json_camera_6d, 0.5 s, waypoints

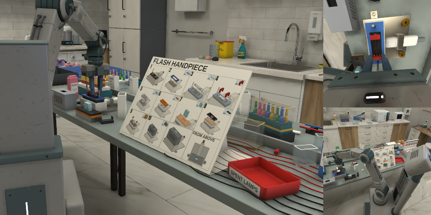R -283 -68 1407, -3 97 25, 76 -14 63, 25. Base. Camera 384, 2 -97 -25
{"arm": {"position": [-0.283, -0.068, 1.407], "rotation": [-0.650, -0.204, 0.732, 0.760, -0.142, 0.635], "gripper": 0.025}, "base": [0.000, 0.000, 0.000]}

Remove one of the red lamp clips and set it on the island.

{"arm": {"position": [-0.269, -0.127, 1.395], "rotation": [-0.650, -0.203, 0.732, 0.760, -0.141, 0.635], "gripper": 0.013}, "base": [0.000, 0.000, 0.000]}
